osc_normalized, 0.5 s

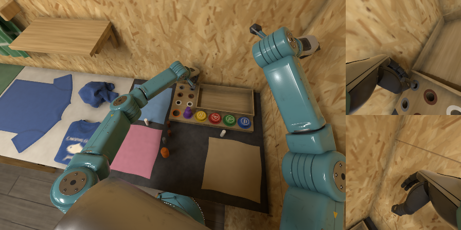R 715 -92 403, 49 -1 -87, 59 -73 34, 58, tips 15 10 124, 21 83 126, 4 83 126. L 729 241 80, 6 1 -100, -99 11 -6, 11, tips 15 -33 124, 21 -59 125, 4 -59 124. Base. Camera 189 11 781, 38 28 -88, 50 -86 -6

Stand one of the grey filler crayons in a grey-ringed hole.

[0.000, 0.000, 0.000, 0.000, 0.000, 0.000, -0.21, 0.000, 0.000, 0.000, 0.000, 0.000, 0.000, 0.000, 0.000, 0.000, 0.007, -0.006, -0.063, -0.016, 0.058, 0.001, 1.00, 0.000, 0.000, 0.000, 0.000, 0.000, 0.000, 0.000, 0.000, 0.000, 0.000, 0.000, 0.000]
